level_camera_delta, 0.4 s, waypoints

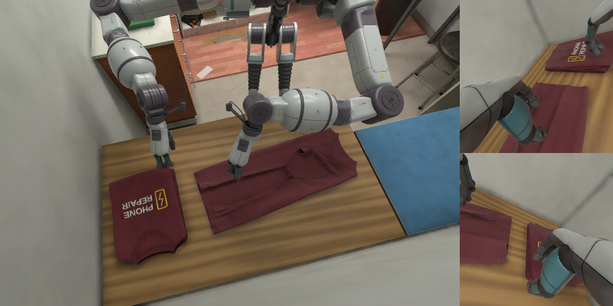R -283 867 376, 2 100 0, -10 0 -100, 49, tips 21 23 153, 30 93 155, 5 93 154. L -5 852 330, 1 100 1, 37 -1 93, 49, tips 21 -23 154, 30 -93 155, 5 -93 155. Base. Camera 1801, -4 92 40, 100 5 0

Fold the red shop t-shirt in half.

R591523459500540501499t500501500i500499500m500499500 L439533357500541501501t500499500i500499500m500500500 B500500500
